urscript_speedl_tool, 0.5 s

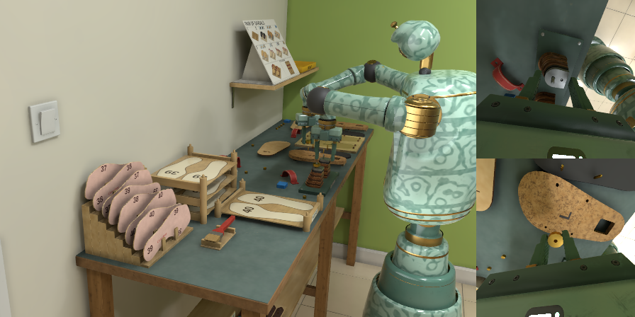R 314 548 2027, 0 100 0, 99 0 15, 26. L 351 553 1810, 1 100 0, 92 -1 -39, 52. Base. Camera 645, 1 30 95, 100 -2 0

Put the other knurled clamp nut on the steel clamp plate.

speedl(in_tool([-0.063, -0.001, -0.015, 0.00, 0.01, -1.80]), a=5) # right
rq_move(254) # right
speedl(in_tool([-0.013, -0.002, -0.052, 0.00, 0.00, 0.00]), a=5) # left
rq_move(134) # left
set_base([0.000, 0.000, 0.000])
